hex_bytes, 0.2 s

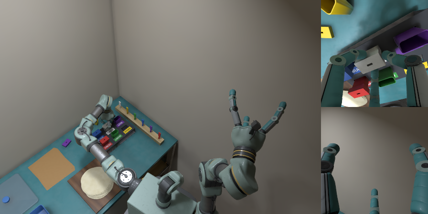R 322 552 482, 32 -18 93, 87 44 -22, 142, tips 0 -82 147, 71 41 147, -71 41 147. L -276 1425 1026, -3 100 -1, 66 3 75, 39, tips 0 25 146, 23 -13 147, -26 -14 146. Base. Camera 1533, 5 76 64, 100 -7 0

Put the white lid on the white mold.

800800800800800800000800800800800800800800800800800800800800800800AE48008168018177FD8017EB7FD801800800800
